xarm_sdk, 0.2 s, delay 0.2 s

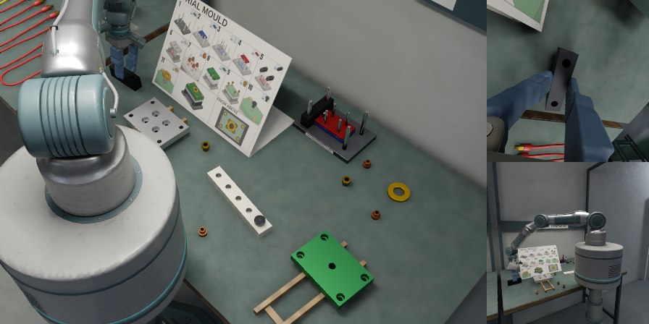R 416 537 43, -19 -2 -98, -98 -8 19, 27. Base. Camera -175 -593 1156, 43 44 -79, 71 -70 0
arm.set_servo_cartesian([416.3, 537.0, 42.9, 169.1, -0.1, -85.1])
arm.set_gripper_position(258)
base.move(0.0, 0.0, 0.0)

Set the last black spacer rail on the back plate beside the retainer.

arm.set_servo_cartesian([416.1, 536.7, 51.4, 169.0, -0.1, -85.0])
arm.set_gripper_position(4)
base.move(0.0, -0.1, 0.0)
